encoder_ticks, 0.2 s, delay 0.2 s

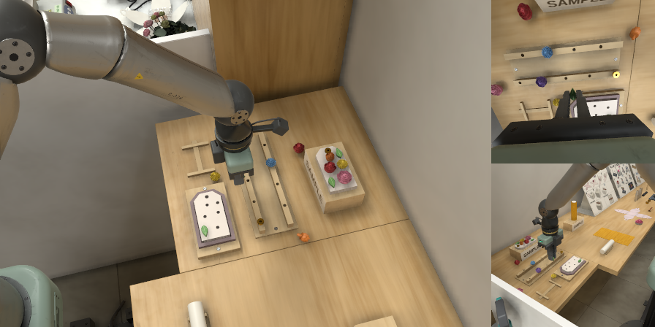R joints 56 38 -16 102 15 42 11, 236 -486 872, 0 0 -100, -100 2 0, 11. Torso joints 510. Camera -297 -404 1684, 56 -11 -82, -23 -97 -4
2684,2481,1865,3206,2217,2529,2174,11,510

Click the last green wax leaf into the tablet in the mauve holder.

2747,2448,1951,3251,2137,2498,1878,0,510
